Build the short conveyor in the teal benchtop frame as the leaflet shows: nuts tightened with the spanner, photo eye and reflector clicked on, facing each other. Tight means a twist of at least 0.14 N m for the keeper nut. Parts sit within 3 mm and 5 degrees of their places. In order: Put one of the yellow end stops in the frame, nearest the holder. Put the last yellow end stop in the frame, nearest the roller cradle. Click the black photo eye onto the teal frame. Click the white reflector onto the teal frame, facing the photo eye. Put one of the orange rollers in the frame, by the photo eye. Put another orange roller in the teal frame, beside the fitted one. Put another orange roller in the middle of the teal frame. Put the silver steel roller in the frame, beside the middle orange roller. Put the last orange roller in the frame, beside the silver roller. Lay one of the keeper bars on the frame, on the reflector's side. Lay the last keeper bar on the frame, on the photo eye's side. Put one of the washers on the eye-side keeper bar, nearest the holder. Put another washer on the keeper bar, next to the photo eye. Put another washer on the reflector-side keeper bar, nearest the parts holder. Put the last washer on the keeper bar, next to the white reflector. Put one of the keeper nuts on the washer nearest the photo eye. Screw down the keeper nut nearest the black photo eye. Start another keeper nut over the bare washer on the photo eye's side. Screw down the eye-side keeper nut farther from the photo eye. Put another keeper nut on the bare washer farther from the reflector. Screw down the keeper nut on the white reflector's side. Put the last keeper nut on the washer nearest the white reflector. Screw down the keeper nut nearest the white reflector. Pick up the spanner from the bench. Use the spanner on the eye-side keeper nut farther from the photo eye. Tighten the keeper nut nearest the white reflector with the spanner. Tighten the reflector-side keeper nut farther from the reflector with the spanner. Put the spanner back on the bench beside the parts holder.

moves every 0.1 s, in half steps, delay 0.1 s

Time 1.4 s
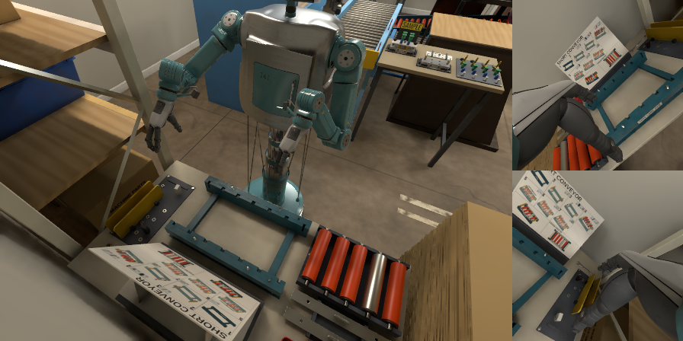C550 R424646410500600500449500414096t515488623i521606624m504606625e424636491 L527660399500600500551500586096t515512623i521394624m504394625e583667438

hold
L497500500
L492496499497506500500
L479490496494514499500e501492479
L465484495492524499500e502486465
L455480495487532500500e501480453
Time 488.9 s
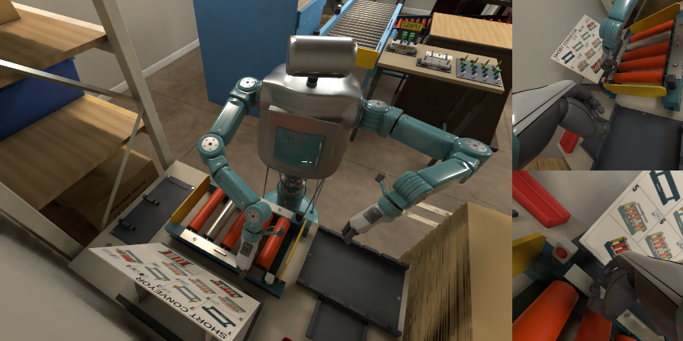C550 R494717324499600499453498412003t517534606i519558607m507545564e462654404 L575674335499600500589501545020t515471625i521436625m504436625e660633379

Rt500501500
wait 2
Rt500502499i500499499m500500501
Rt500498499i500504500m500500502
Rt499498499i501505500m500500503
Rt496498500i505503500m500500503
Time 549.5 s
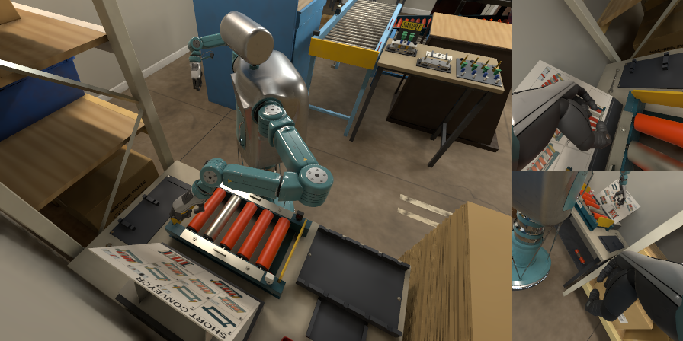C550 R421687563500600500491500400009t517530606i518564607m507544575e483639616 L439682357500600500592500539014t517474606i517432607m506456575e540636353

L501498502 B540480436
B534483444
B527487456
B519491469
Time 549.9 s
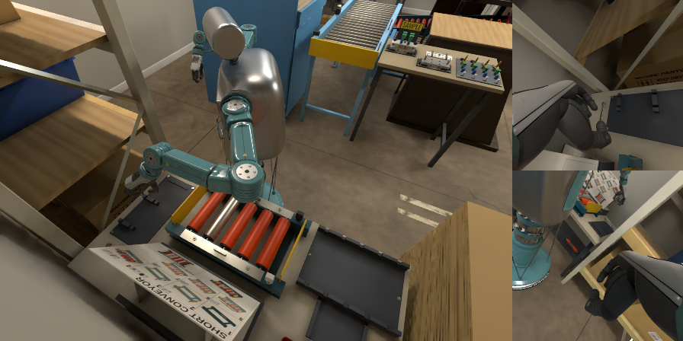C550 R418687584500600500472500404009t517530606i518564607m507544575e490639625 L398682378501600500598499521014t517474606i517432607m506456575e494636355

B510496484
hold
hold
hold
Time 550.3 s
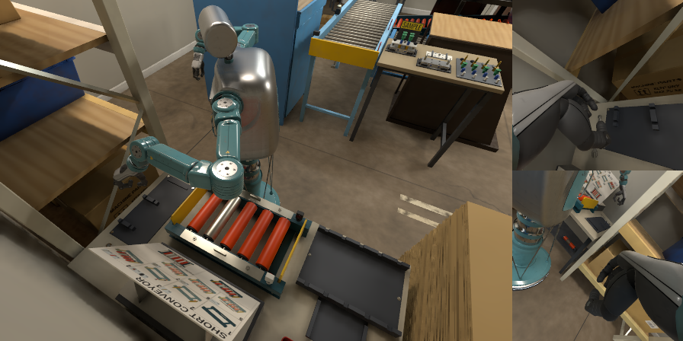C550 R419687588500600500468500405009t517530606i518564607m507544575e493639627 L390682384500600500599500517014t517474606i517432607m506456575e481636358

hold
hold
hold
L500502497500498500500
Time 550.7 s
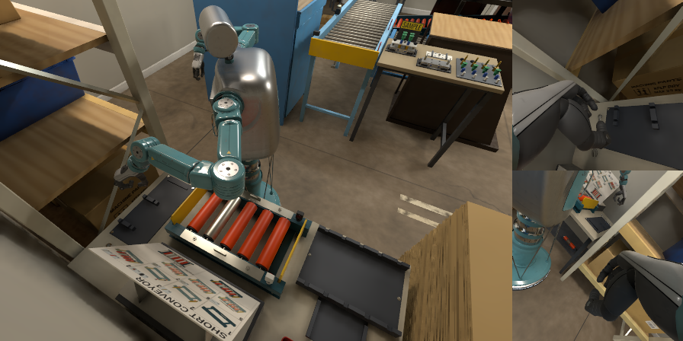C550 R419687588500600500469500405009t517530606i518564607m507544575e493639627 L390682383500600500599500517014t517474606i517432607m506456575e481636357

L494514487500492500500t501499500i500501500m500500499
L487528474500484500500t501496499i500504499m500500498
L481542461500474503500t501499500i500501500m500500499
L478552451500468503500t500496499i500503499m500500499
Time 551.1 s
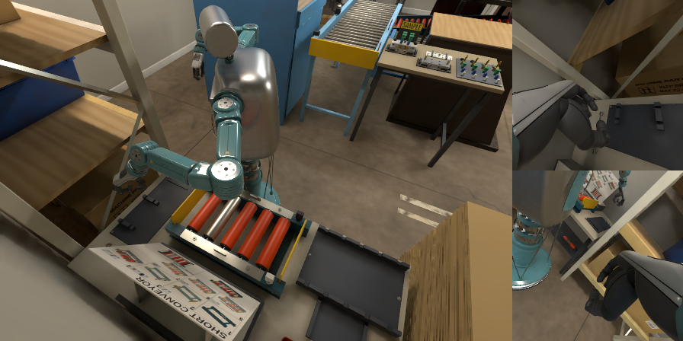C550 R419687588500600500469500405009t517530606i518564607m507544575e493639627 L388686380500600500597500525012t517472606i517434607m506456573e480636357

L477556446498466501500t500500501i500500501m500500501
L476558445498466501500t500499500i500502500
L476558445498464501500t500501501i500500501
L476558445500464503500t500501500
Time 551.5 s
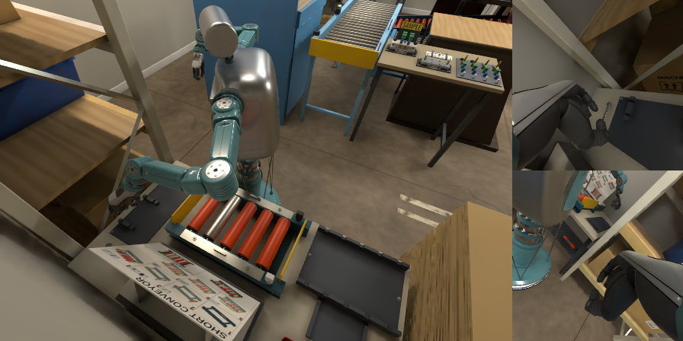C550 R419687588500600500469500405009t517530606i518564607m507544575e493639627 L383698368499600500588501548010t517471606i518435607m506457574e475637357

L474558446498464504500i500499500
L474558446497464503500
L474558446498466501500
L476558445498466501500
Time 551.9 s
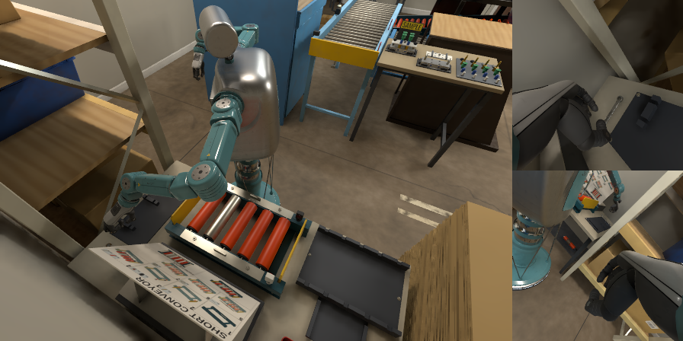C550 R419687588500600500469500405009t517530606i518564607m507544575e493639627 L378710357498600499572502569011t517471606i518434608m506456574e466639358

L477556446497464503500
L477554449497466503500
L479550455498470501500
L484544464498476501500
